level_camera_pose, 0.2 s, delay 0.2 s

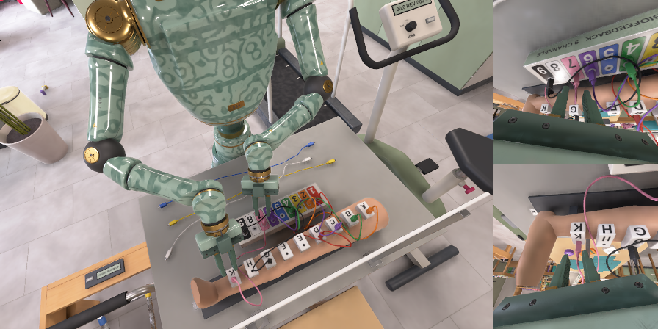R -106 665 102, 15 76 -63, 86 22 46, 23. L -10 714 276, 2 80 -59, 99 -11 -11, 26. Base. Camera 825, -7 84 54, 100 9 0
R473666275515576437586522546023 L498679319502580441599489489026 B500500500

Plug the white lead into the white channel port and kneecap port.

R465663280510580441568538563024 L501671328505588452595481474026
